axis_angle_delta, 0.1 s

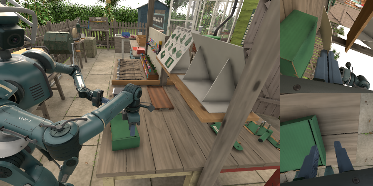R 536 -202 151, 0 -1 -100, 2 -100 1, 30. L 453 80 134, 83 -54 -14, 17 1 99, 0. Base. Camera 433 -725 648, 22 85 -48, 97 -22 5

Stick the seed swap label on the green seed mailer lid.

right position: 0.6 3.7 -0.7
left position: 0.1 -5.1 -0.1; rotation: 0.05 0.14 0.99 1.1; gripper: 0.0
base: 0.0 0.0 0.0
